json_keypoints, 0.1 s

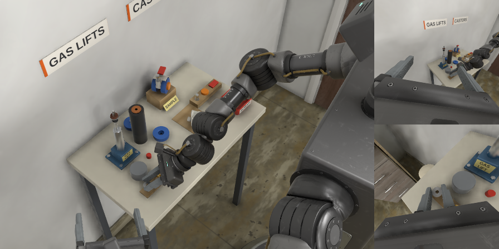R 543 149 45, 54 54 -65, 71 -71 0, 24. L 426 401 368, 75 -64 -20, -67 -70 -26, 110. Camera 64 642 1179, 35 -52 -78, -84 -55 -1
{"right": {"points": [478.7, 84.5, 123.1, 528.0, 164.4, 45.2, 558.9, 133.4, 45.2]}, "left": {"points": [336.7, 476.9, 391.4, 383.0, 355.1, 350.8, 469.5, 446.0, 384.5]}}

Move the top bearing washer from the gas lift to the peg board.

{"right": {"points": [478.0, 84.2, 119.9, 535.6, 155.8, 42.0, 549.9, 141.3, 42.1]}}
